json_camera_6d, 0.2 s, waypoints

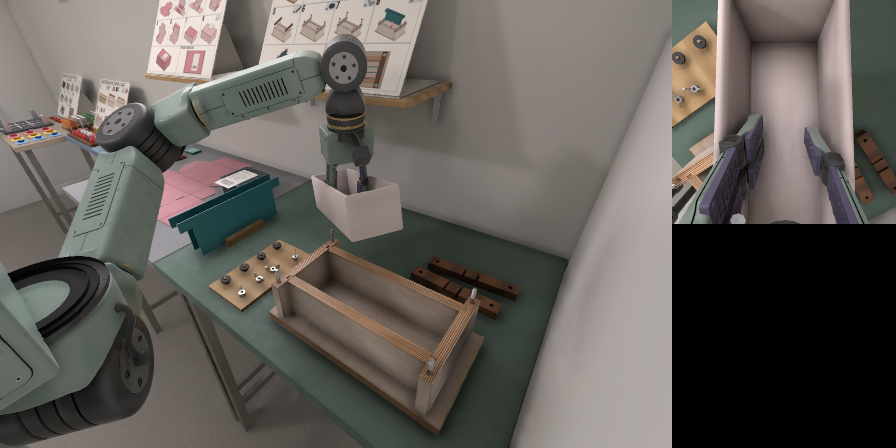R 24 -51 627, 5 78 63, 95 -23 21, 41. Base. Camera 478, -5 -84 -54
{"arm": {"position": [0.024, -0.051, 0.627], "rotation": [-0.304, -0.587, 0.751, 0.951, -0.227, 0.208], "gripper": 0.041}, "base": [0.000, 0.000, 0.000]}

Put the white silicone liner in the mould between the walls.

{"arm": {"position": [0.034, -0.027, 0.568], "rotation": [-0.506, -0.575, 0.643, 0.860, -0.274, 0.431], "gripper": 0.044}, "base": [0.000, 0.000, 0.000]}
